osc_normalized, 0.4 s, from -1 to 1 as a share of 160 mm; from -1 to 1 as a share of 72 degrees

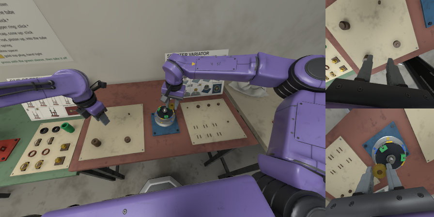R 464 -109 170, 0 0 -100, 42 91 -1, 32. L 425 215 176, 0 0 -100, -62 -78 0, 34. Base. Head -9 53. Camera 124 -11 604, 60 -9 -79, -15 -99 0

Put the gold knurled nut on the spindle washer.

[0.027, 0.146, 0.011, 0.006, 0.002, 0.098, 0.53, 0.000, 0.000, 0.000, 0.000, 0.000, 0.000, 0.27, 0.000, 0.000, 0.000, 0.000, 0.000]
